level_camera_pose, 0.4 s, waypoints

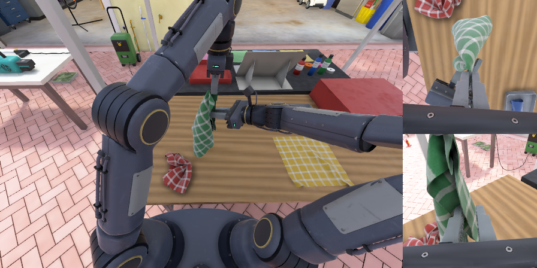R 52 408 430, -81 37 46, 50 0 87, 17. L 43 297 425, 0 100 -1, 12 1 99, 2. Base. Head 0 52. Camera 693, 0 78 62, 100 0 0
R513602358419537546550500587017 L511574356500600499512501599002 B500500500 E500500

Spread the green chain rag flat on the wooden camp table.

R514609359419537546550500587012 L511574356500600500512500599000
